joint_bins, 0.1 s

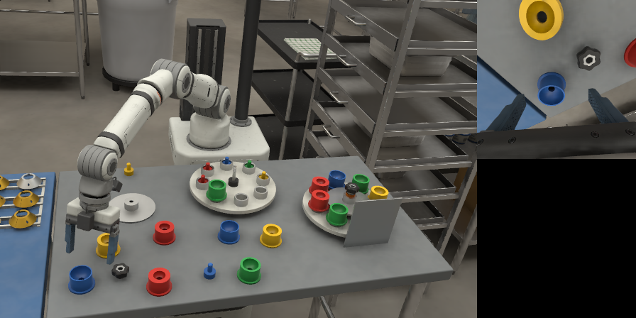R joints 31 54 52 1 59 -4, 720 -394 82, 23 -12 -97, 46 89 0, 94. Torso joints 470. Base. Camera 1642 -316 912, -82 23 -52, 21 97 10

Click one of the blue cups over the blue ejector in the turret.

129 133 121 128 129 129 218 128 128 128 128
